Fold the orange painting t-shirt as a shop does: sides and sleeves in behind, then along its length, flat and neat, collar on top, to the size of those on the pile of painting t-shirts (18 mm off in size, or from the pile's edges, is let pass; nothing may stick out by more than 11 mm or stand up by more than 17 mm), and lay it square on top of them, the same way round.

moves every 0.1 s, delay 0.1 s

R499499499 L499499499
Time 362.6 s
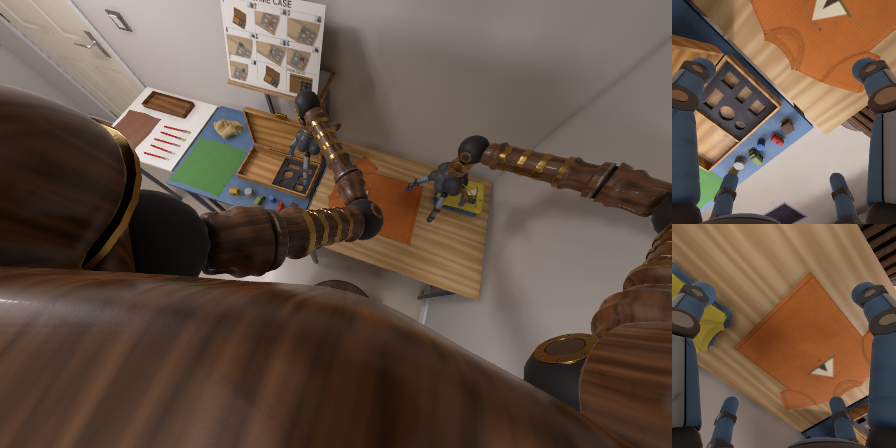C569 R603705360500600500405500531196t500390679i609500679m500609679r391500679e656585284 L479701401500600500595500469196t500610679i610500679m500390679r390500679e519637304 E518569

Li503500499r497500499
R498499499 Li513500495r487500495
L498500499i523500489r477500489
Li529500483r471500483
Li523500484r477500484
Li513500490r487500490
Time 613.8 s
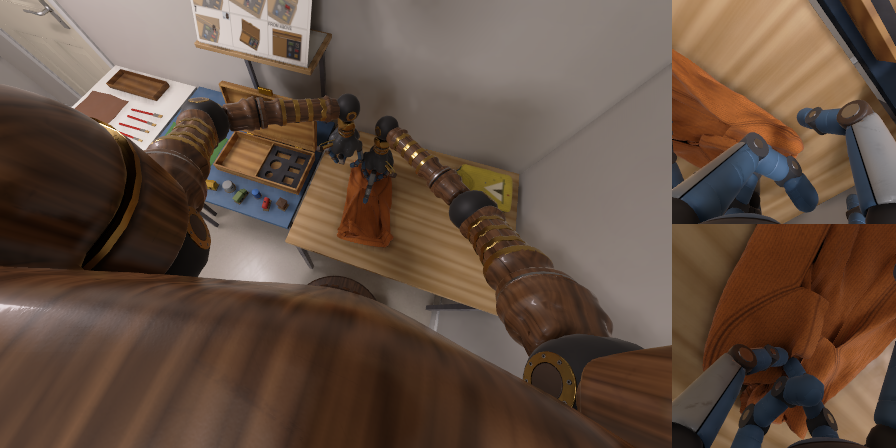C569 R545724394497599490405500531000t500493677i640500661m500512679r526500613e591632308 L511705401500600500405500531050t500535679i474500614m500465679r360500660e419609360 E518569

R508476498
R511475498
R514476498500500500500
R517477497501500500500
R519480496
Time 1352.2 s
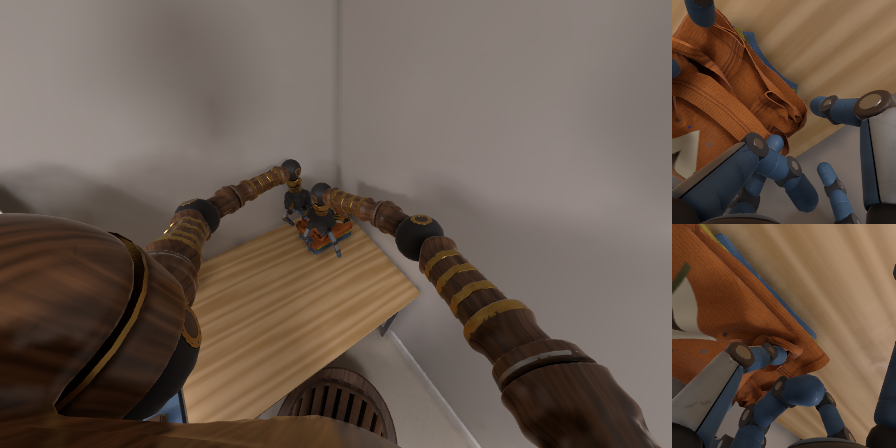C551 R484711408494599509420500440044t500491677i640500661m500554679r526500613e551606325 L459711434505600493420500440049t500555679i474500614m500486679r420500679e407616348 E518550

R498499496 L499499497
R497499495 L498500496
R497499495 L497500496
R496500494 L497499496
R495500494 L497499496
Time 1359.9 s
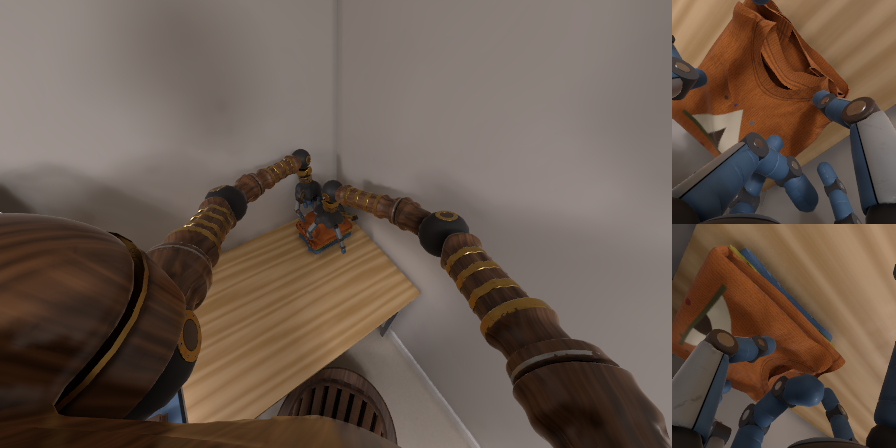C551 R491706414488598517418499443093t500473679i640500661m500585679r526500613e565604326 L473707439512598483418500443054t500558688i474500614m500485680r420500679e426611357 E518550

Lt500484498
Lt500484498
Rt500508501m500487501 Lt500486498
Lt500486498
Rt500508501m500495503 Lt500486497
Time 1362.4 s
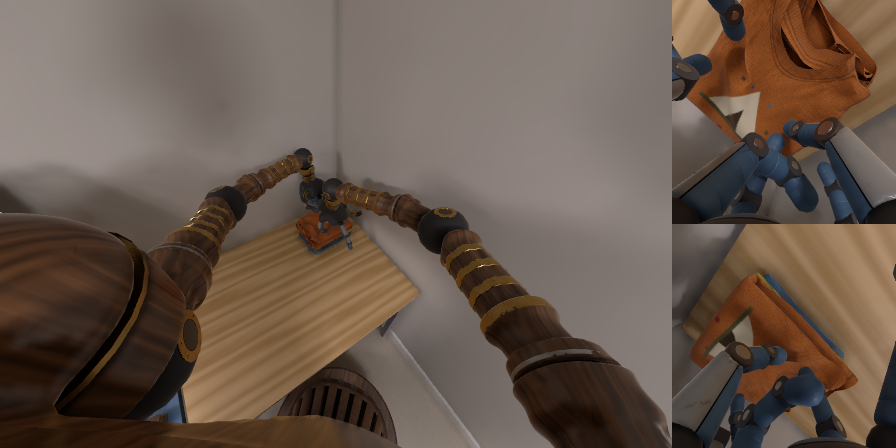C551 R499705418499598521418511444029t500491676i640500661m500539686r526500613e564602327 L481705444519598491419511443005t500512679i474500614m500488679r420500679e425612357 E518550

R513499505502500495500m500490498 L513498507505500496500
R514499505502500495500m500490498 L513499506505500496500
R514499505503500494500m500490497 L513500506505500496500
R514500505503501494500m500490497 L513500506505499496500
R514501505503501495500m500490497 L512501506505499496500
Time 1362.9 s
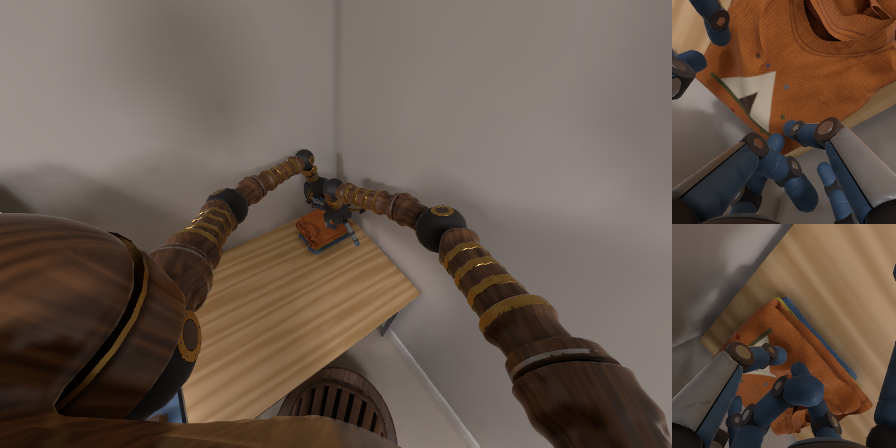C551 R506706422509596526420522445014t500491676i640500661m500525683r526500613e562601328 L487705450526596500420522445005t500512679i474500614m500488679r420500679e426613356 E518550

R513502504502500495500m500491497 L511502506505500496500
R512502504502500495500m500492497 L511503505505500497500
R510502503502500496500 L510503504504499497500
R509502502502500496500 L509503504504499497500
R509502502502500496500 L507502503503500498500
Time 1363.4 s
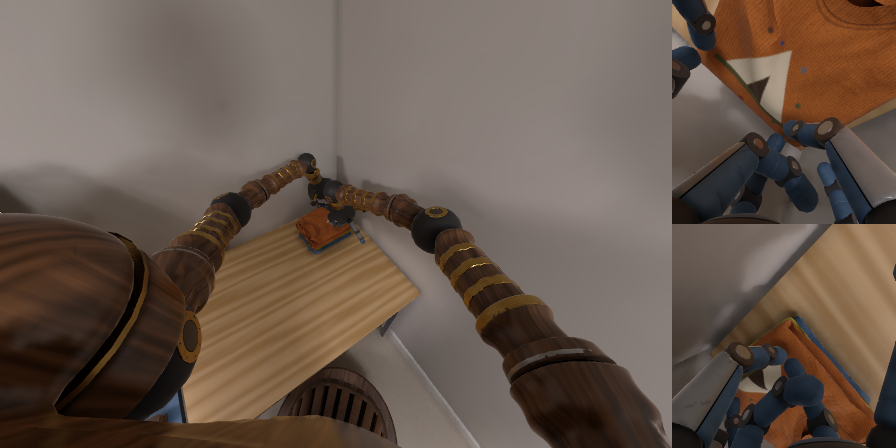C551 R512707426517594529422531446003t500491676i640500661m500513679r526500613e560601327 L493707454532594507422531446005t500512679i474500614m500488679r420500679e428616355 E518550

R507501501 L506502502503500498500
R504500500501500499500
hold
hold
hold
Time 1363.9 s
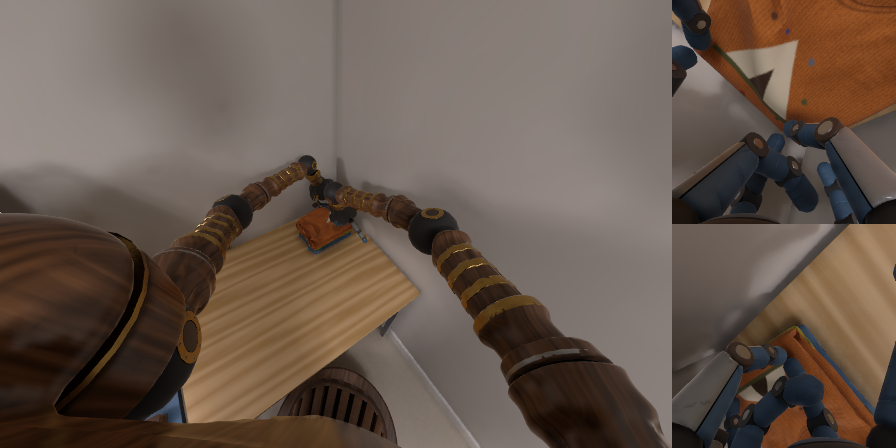C551 R515708427520593531423534447002t500491676i640500661m500513679r526500613e558602327 L495708455535593511423535447005t500512679i474500614m500488679r420500679e428618355 E518550

R501500498 L501501498
R501503498 L501503498
R500505497 L500504497
R499506497 L499505497
R499506497 L499506497
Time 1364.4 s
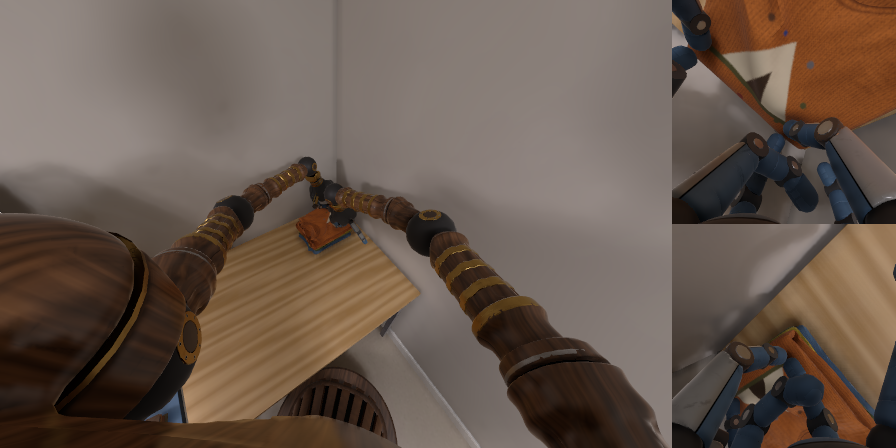C551 R515710427520593531423534447002t500491676i640500661m500513679r526500613e557603326 L495710455535593511423535447005t500512679i474500614m500488679r420500679e429618354 E518550

R500506498 L500506497
R500506498 L500506498
R500506497 L500506498
R500504497 L500504497
R500503497 L500503497
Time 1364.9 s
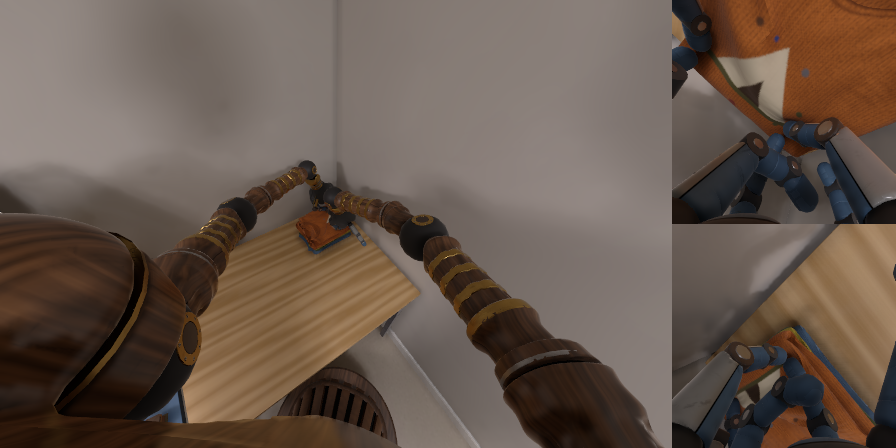C551 R514715427520593531423534447002t500491676i640500661m500512679r526500613e554606325 L495715455535593510423535447005t500512679i474500614m500488679r420500679e431620354 E518550

R500501498
hold
hold
hold
L501500498
R501500498
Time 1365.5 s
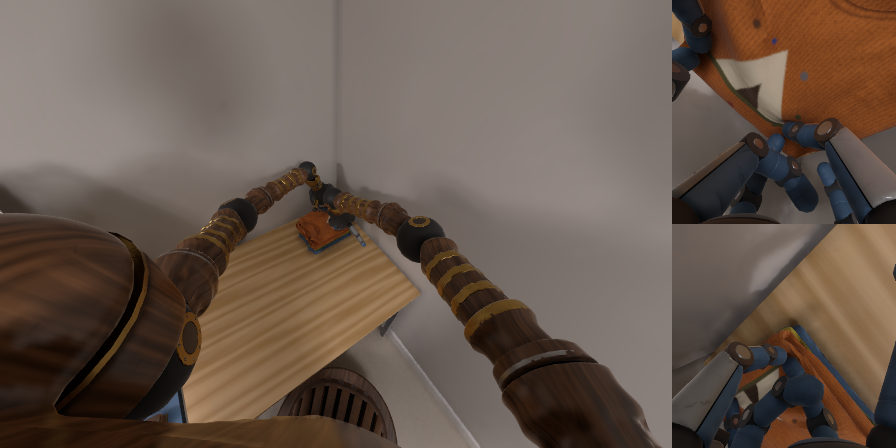C551 R514716427520593531423534447000t500491676i640500661m500511678r526500613e552607325 L495715455535593511423535447004t500511678i474500614m500488679r420500679e431620354 E518550

hold
R501500498 L500500498
hold
L501500498
hold
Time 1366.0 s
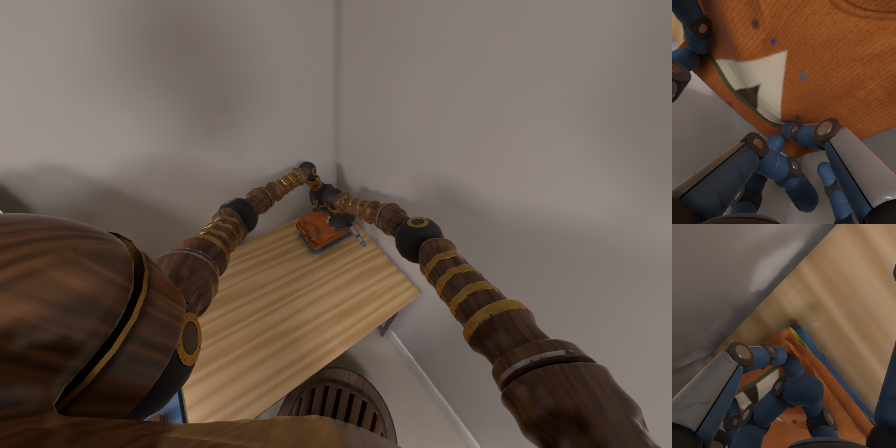C551 R514716427520593531423534447000t500491676i640500661m501510678r526500613e551607325 L495716455535593511423535447003t500510678i474500614m500488679r420500679e432620354 E518550

R502500498 L501500498
hold
L501500498
R501499498
hold
L501500498
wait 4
R502499498 L502500498
R503499499 L503500499
R504499499 L504500500
R504499499 L504500500
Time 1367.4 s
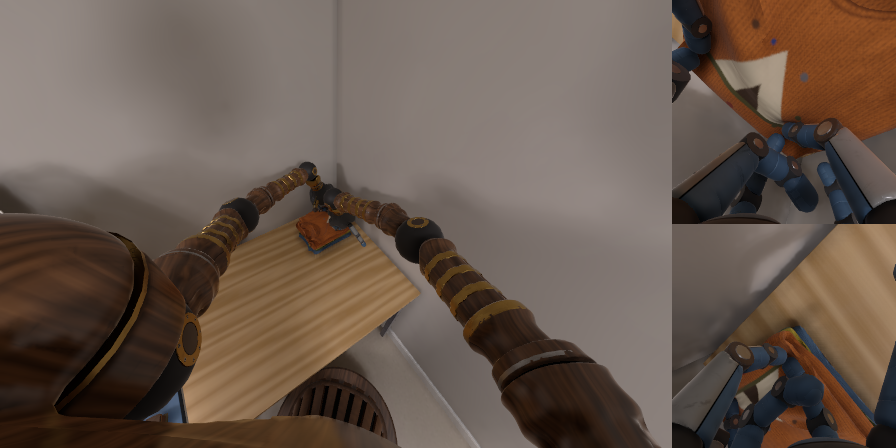C551 R514716428520593531423534447000t500491676i640500661m500510678r526500613e551607325 L495716455534593511423535447003t500510678i474500614m500488679r420500679e433620354 E518550

R505499500 L504500500
R505499500 L504500500
R504499499 L504500500
R504499499 L504500499
hold
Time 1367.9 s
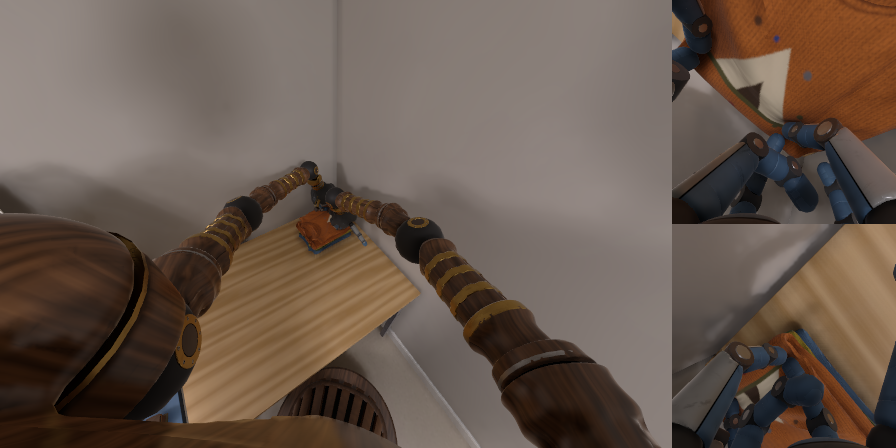C551 R516716429520593531423534446000t500491676i640500661m500511678r526500613e551607325 L497716457535593510423535447003t500510678i474500614m500488679r420500679e436619355 E518550

hold
L501500498
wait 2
R502496498 L502497498500500501500
R502491497499500501500 L501494498500500502500
R502488497 L501492498500500503500
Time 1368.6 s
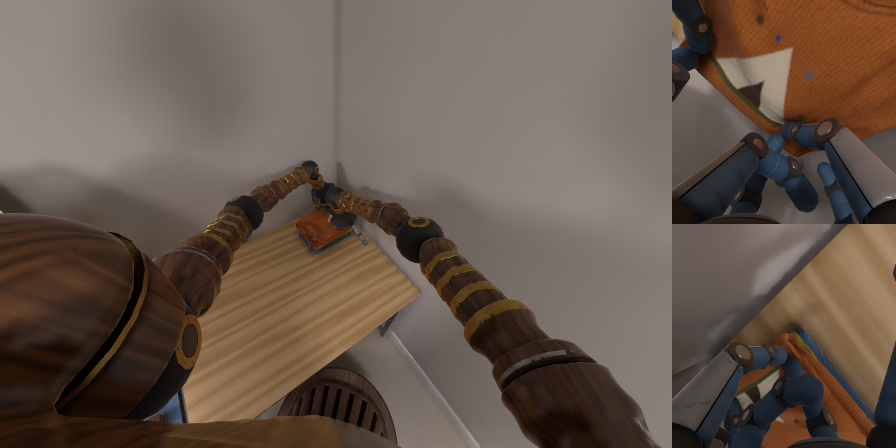C551 R516715429520593531423534446001t500491676i640500661m500511678r526500613e552607325 L497715457534594510423534446004t500511678i474500614m500488679r420500679e436619355 E518550

R502487496499500502500 L501490497499500503500
R501488494499500502500 L501489497499500503500
R502489494499501502500 L501489497499500503500
R501491494499500502500 L501492497499500503500
R501495496499500501500
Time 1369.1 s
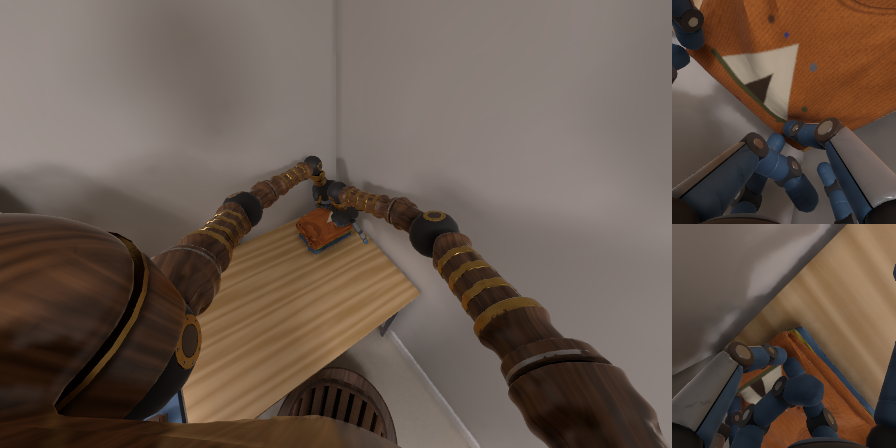C551 R516710427517594529421530446001t500491676i640500661m500512679r526500613e559604326 L497711456528596509421528446005t500512679i474500614m500488679r420500679e435616356 E518550

L500498497
hold
hold
hold
Lt500485492m500495501r494500500
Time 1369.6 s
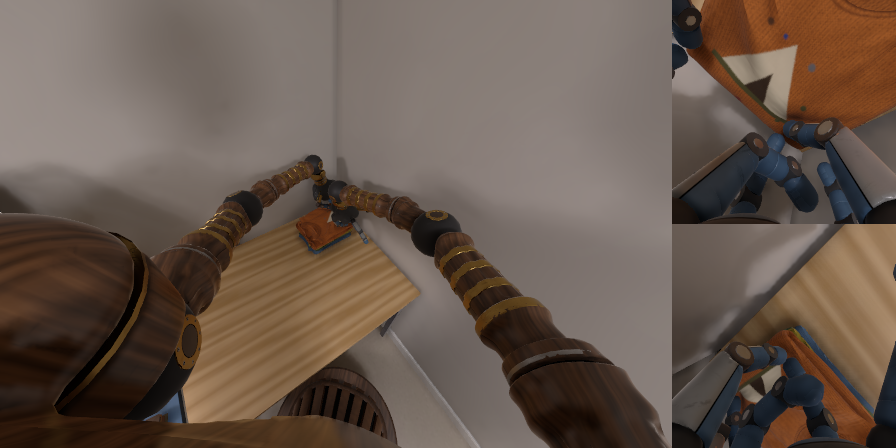C551 R516709427516595528421530446001t500491676i640500661m500512679r526500613e560603327 L497711456527596508421527446005t500512679i474500614m500488679r420500679e436616357 E518550

Lr487500499
Lt500488493m500495501r487500498
Lt500496497m500495500r487500498
Lm500495500r487500497
Lm500495500r487500497
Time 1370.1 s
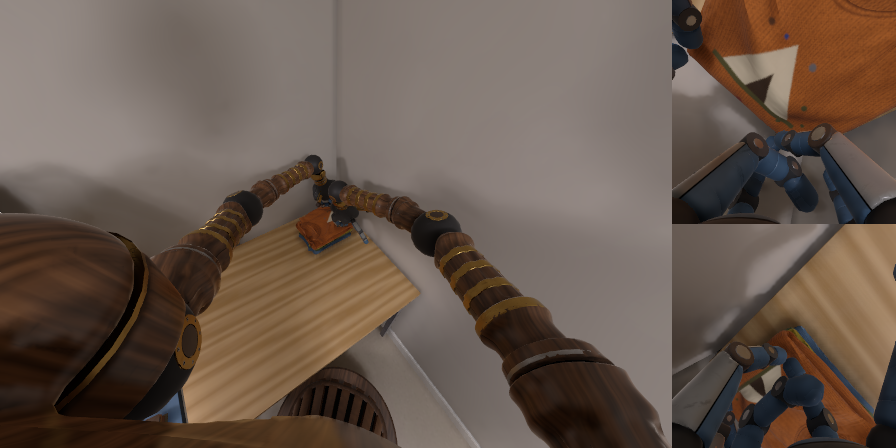C551 R516709427516595528421530446001t500491676i640500661m500512679r526500613e560603327 L497711456527596508421527446000t500497671i474500614m500481680r404500677e436616357 E518550

Lm500495500r487500496
Lm500495500r487500496
Lm500495500r488500495
Lm500495500r488500495
Lm500495500r489500495
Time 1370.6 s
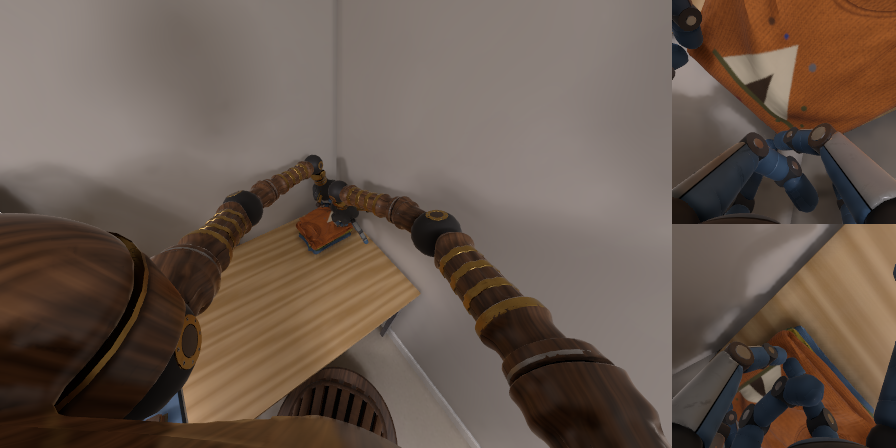C551 R516709427516595528421530446001t500491676i640500661m500512679r526500613e560603327 L497711456527596508421527446004t500497670i474500614m500474680r385500671e436616357 E518550

Lt500499499m500495499
Lm500495499r494500498
Lm500495499r495500498
Lm500495499r495500498
Lm500495499r495500498
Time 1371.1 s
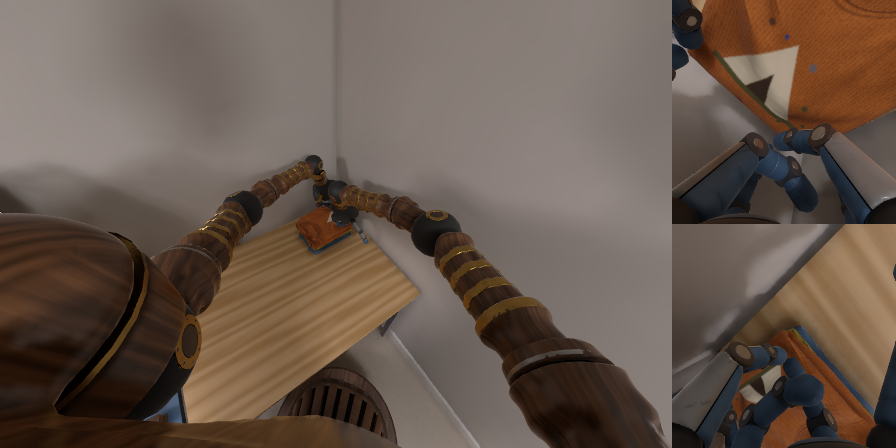C551 R516709427516595528421530446001t500491676i640500661m500512679r526500613e560603327 L497711456527596508421527446010t500496669i474500614m500467679r376500668e436616357 E518550

Lm500495499r495500498
Lm500494500r494500498
Lm500493500r494500497
Lm500492501r493499496
Lm500492501r492499496
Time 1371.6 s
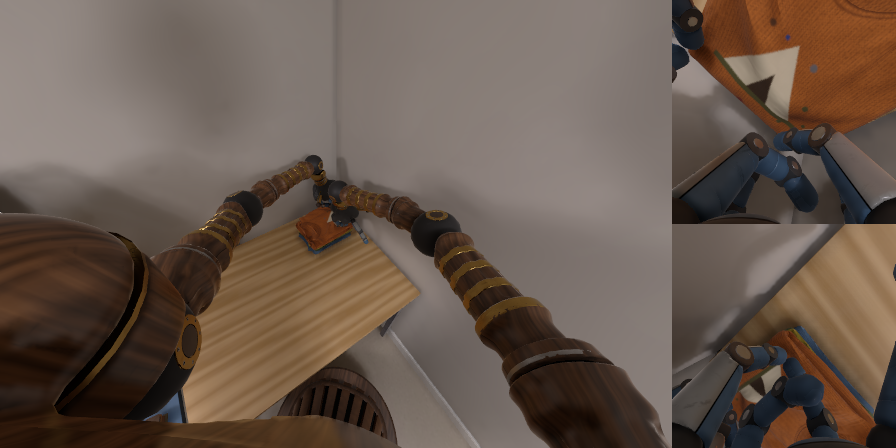C551 R516709427516595528421530446001t500491676i640500661m500512679r526500613e560604327 L497711456528596508421527446019t500496669i474500614m500458678r375500668e436616357 E518550

Lm500492501
Lm500492500
Lm500492500r492499495
R501498497 Lm500493500r491499495
R502497495500500501500 L500497497500500501500
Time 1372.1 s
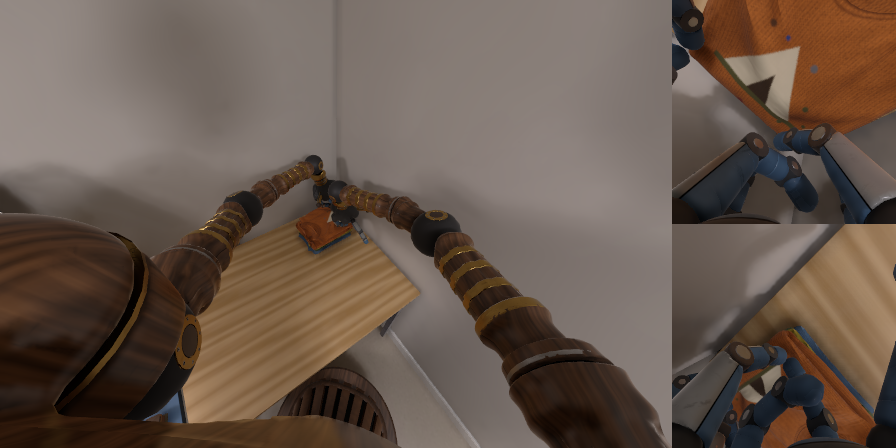C551 R516709427516595528421530446001t500491676i640500661m500512679r526500613e560604327 L497711456527596508421527446030t500496669i474500614m500446679r374500668e436616357 E518550

R502495492499500501500 L501496496500500502500
R502494490499500502500 L502494495500500503500r491500495
R502493488499500502500 L502493493500500504500r492501495
R503493486498500502500 L503493492500500504500r492502495
R502493485498500503500 L504494491499499504500
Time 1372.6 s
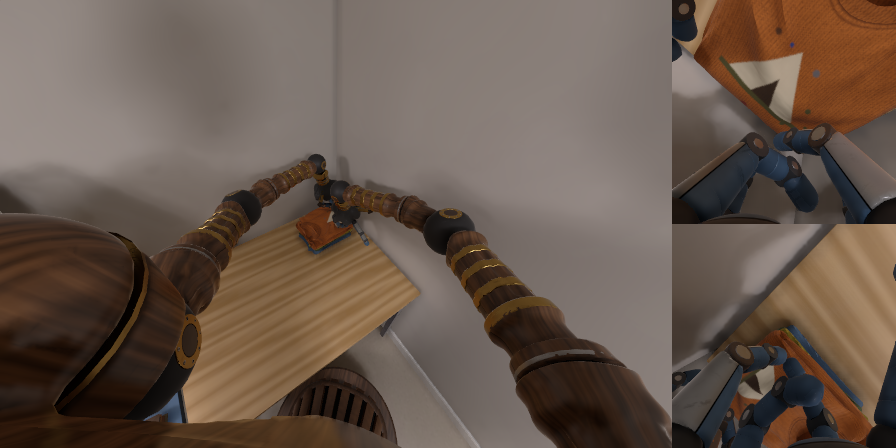C551 R517707422514595526421527446001t500491676i640500661m500512679r526500613e567602327 L498709453523597507420523445034t500496669i474500614m500443679r367500665e435615357 E518550

R502495484498500503500 L504496491499499504500r495501497
R502496484498500503500 L505497490499500505500r496500498
R501496483498500503500 L505496489499500505500r497499498
R501497482497500503500 L505496490499500505500
R500497482497500504500e512500498 L505497490498500505500
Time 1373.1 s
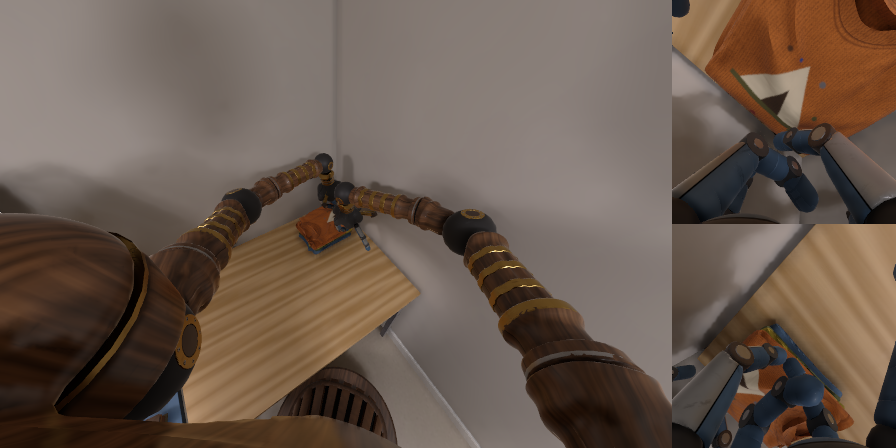C551 R517705414509597523419521445001t500491676i640500661m500512679r526500613e578602326 L499708449515599506419516444034t500496669i474500614m500443679r360501661e435614357 E518550

R500497483498500504500 L505498489498500504500
R501497484498500503500 L505498490499500504500
R500499484498500502500 L504497491499500504500
R499498485498500502500 L504497491499500504500
R499499486498500503500 L503498491499500504500
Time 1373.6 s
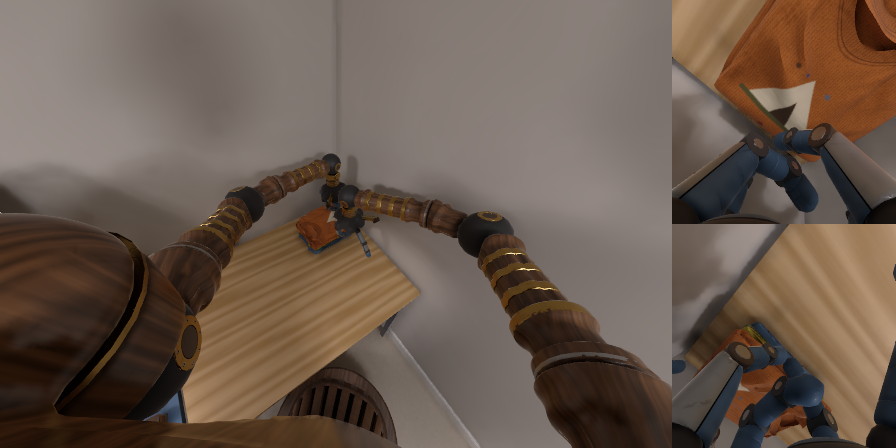C551 R516704406504598520418514444001t500491676i640500661m500512679r526500613e587602325 L501707445507600503418508444034t500496669i474500614m500443679r361500661e437613358 E518550

R500499488 L503499492499500503500
R500499490499500501500 L503499494499500502500
R500498494499500501500 L502498496
hold
L500499498
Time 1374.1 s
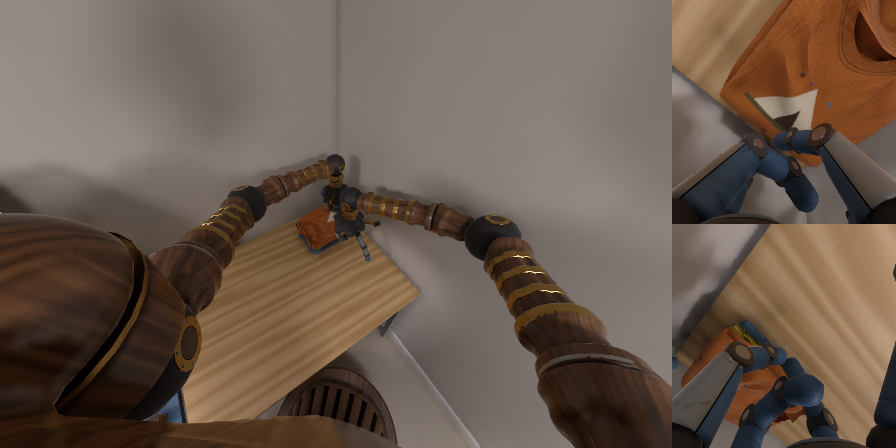C551 R516704401501598518418510444001t500491676i640500661m500512679r526500613e591603323 L502707442503600502418503444034t500496669i474500614m500443679r361500661e439613359 E518550

hold
hold
hold
Rt500490502
hold
Rt500490502
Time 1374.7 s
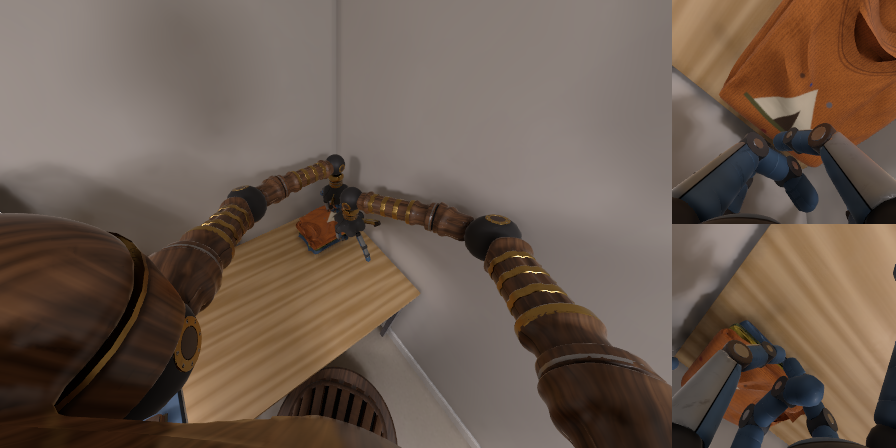C551 R516704401501598517418510444007t500486678i640500661m500512679r526500613e591603323 L502707442503600502418504444034t500496669i474500614m500443679r361500661e439613359 E518550

Rt500490501
Rt500490501
Rt500490501
Rt500490500
Rt500490500
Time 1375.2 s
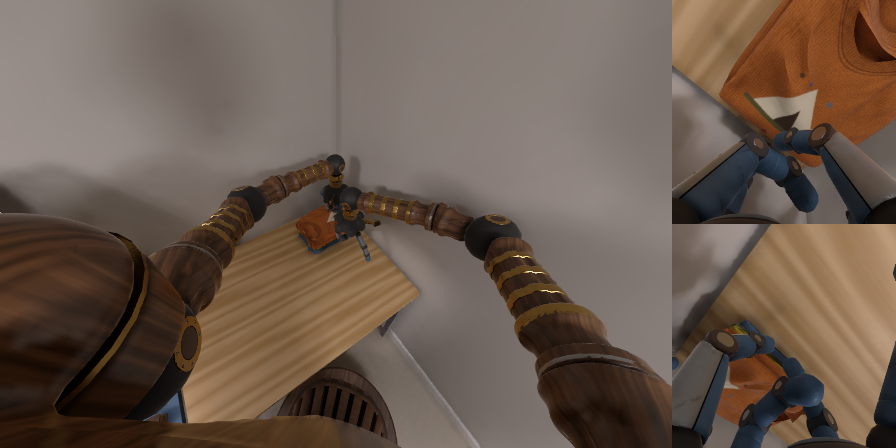C551 R516704401501598517418510444022t500470680i640500661m500512679r526500613e591603323 L502707442503600502418504444034t500496669i474500614m500443679r361500661e439613359 E518550

Rt500489501
Rt500487501
Rt500486501
Rt500484501
Rt500483501
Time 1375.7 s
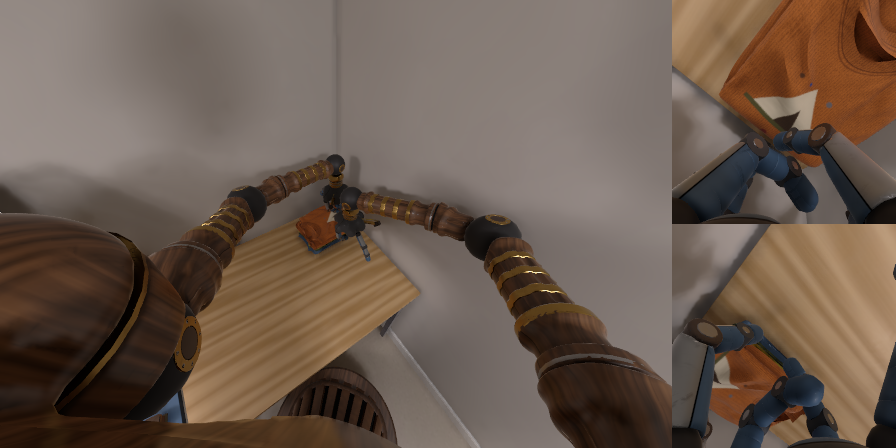C551 R516704401501598517418510444042t500450681i640500661m500512679r526500613e591603323 L502707442503600502418504444034t500496669i474500614m500443679r361500661e439613359 E518550

Rt500483500 L500500498
Rt500484500 L501502498
Rt500484499 L501503499500500501500
Rt500485498 L501504499
Rt500489498 L501504498
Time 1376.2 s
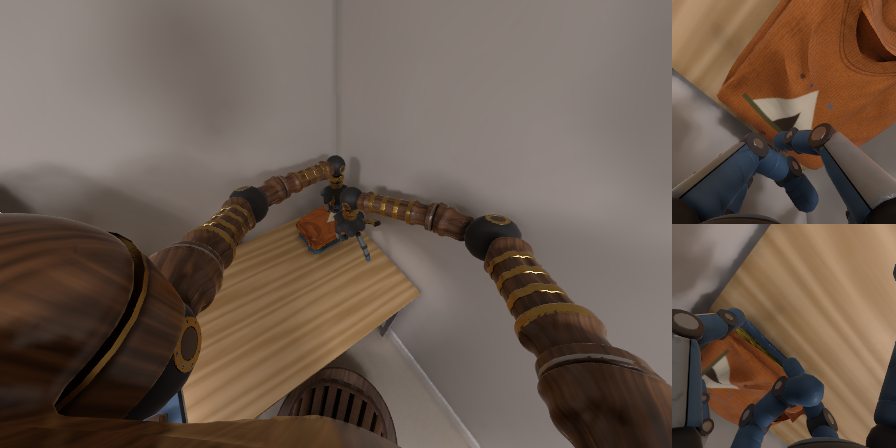C551 R516704401501598517418510444069t500424681i640500661m500512679r526500613e591603323 L503709442502600502417503444034t500496669i474500614m500443679r361500661e440613359 E518550

L500505498
L500506499
L500506498
L501506498
L501506498500500501500
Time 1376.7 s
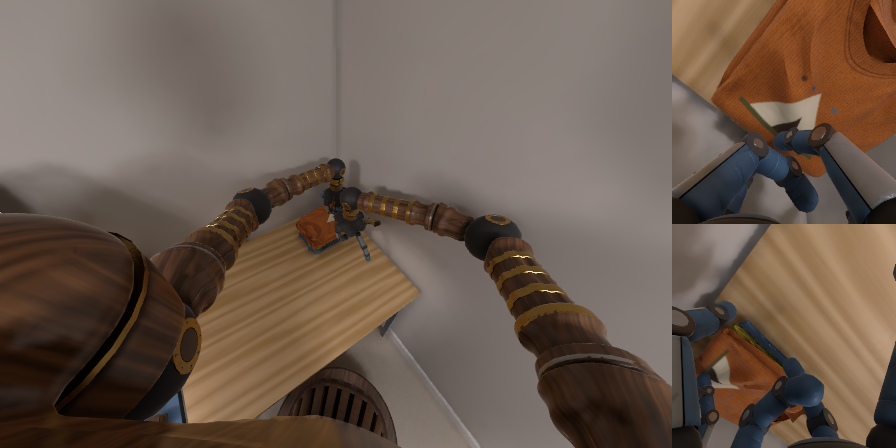C551 R516704401501598517418510444077t500416679i640500661m500512679r526500613e591603323 L503712442502600502417503444034t500496669i474500614m500443679r361500661e442614358 E518550

L501506498
L501506498
L500505498
L501504498
L501503498
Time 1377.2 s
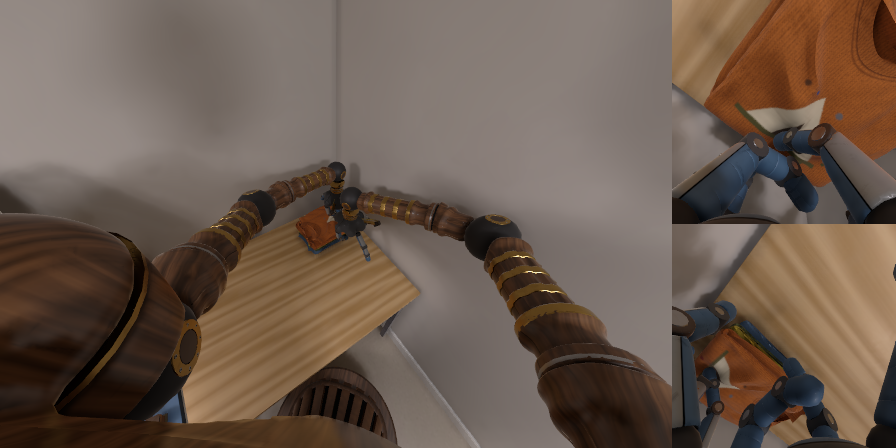C551 R516704401501598517418510444077t500416679i640500661m500512679r526500613e591603323 L503716442501600501417502444034t500496669i474500614m500443679r361500661e445616358 E518550

L500502498
hold
L500499498
hold
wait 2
L501499499500500501500
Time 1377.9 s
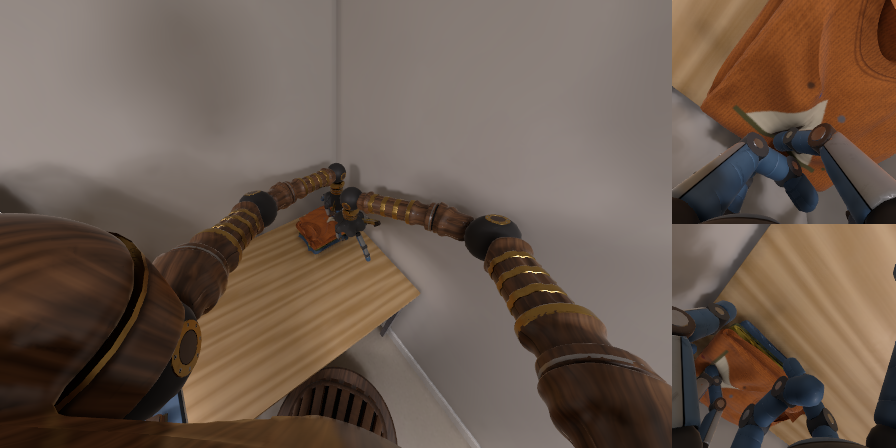C551 R516704401501598517418510444077t500416679i640500661m500512679r526500613e591603323 L503718442501600501417502444033t500496669i474500614m500443679r361500661e446616358 E518550

L501500499
L502500498
L501501498499500501500
L501501499
L501500499
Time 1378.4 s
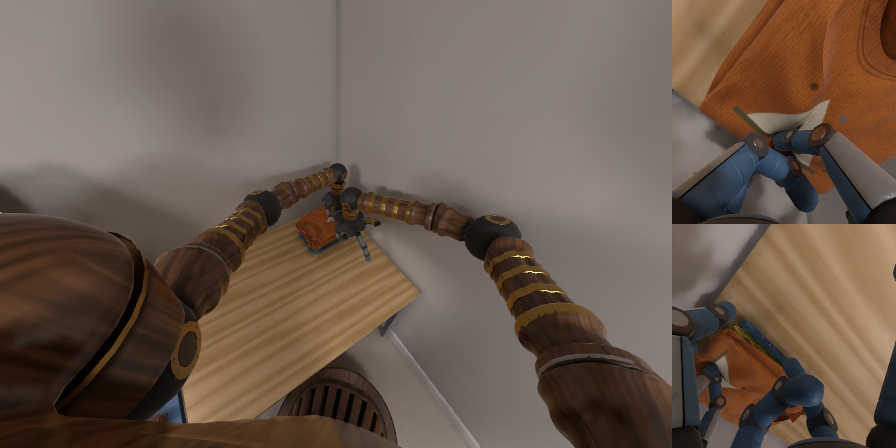C551 R516704401501598517418510444077t500416679i640500661m500512679r526500613e591603323 L503719443500600500417500444033t500496669i474500614m500443679r361500661e449616358 E518550

hold
hold
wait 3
L501499497
L500500497
L500500498
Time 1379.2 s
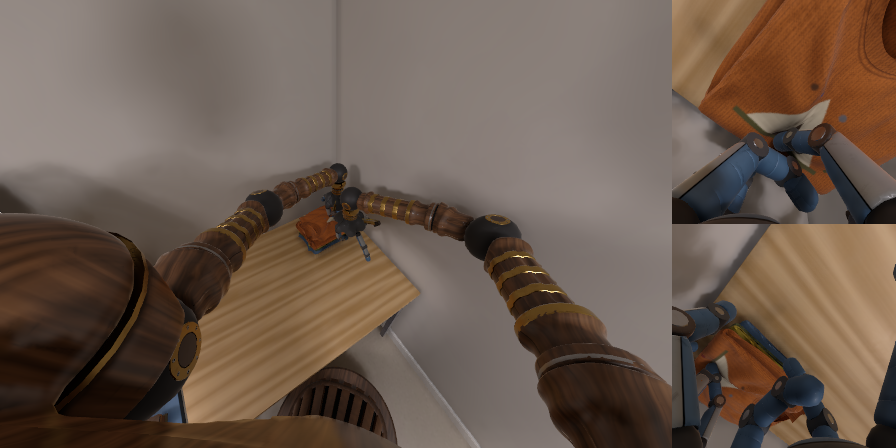C551 R516704401501598517418510444077t500416679i640500661m500512679r526500613e591603323 L503719443500600500417500444033t500496669i474500614m500443679r361500661e450616358 E518550

L500500498
L500500498
L500501498
hold
hold
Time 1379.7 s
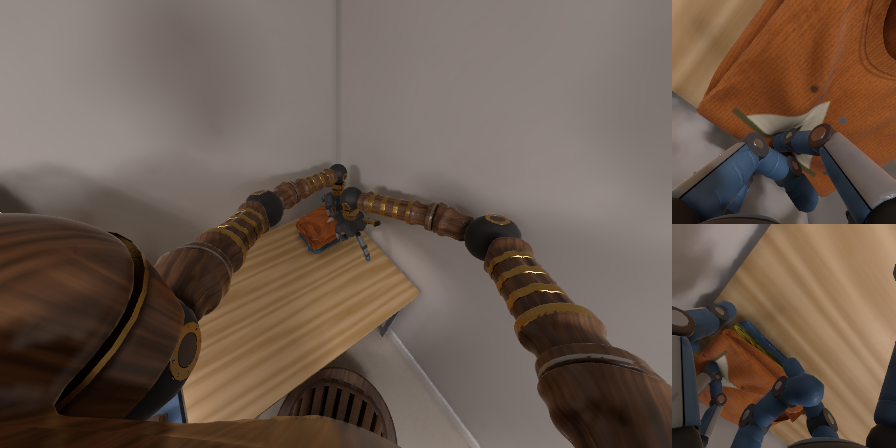C551 R516704401501598517418510444077t500416679i640500661m500512679r526500613e591603323 L503720443500600500417500444032t500495668i474500614m500443679r361500661e451616358 E518550

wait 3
Lm500507500
Lm500505502
Lm500505502
Lm500505502
Lm500506501
